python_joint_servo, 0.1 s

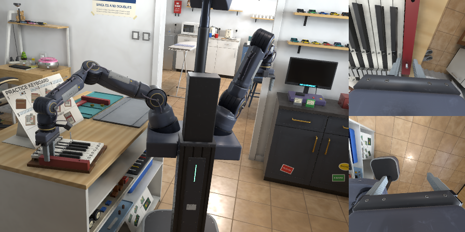R joints 32 -9 2 104 -18 76 -27, 285 -425 1109, 0 0 -100, 0 -100 0, 110. L joints 101 49 -59 67 60 75 104, -269 633 905, 0 0 -100, -99 16 0, 32. Torso joints 536. Base. Camera -1402 216 1544, 93 -8 -35, -5 -100 8
right.servo_j([0.556, -0.155, 0.035, 1.812, -0.306, 1.318, -0.469])
right.gripper.move(0.110)
left.servo_j([1.769, 0.863, -1.028, 1.167, 1.041, 1.317, 1.811])
left.gripper.move(0.032)
torso.move(0.536)
base.move(0.000, 0.000, 0.000)

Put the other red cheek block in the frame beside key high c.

left.servo_j([1.770, 0.850, -1.034, 1.163, 1.032, 1.331, 1.814])
left.gripper.move(0.040)
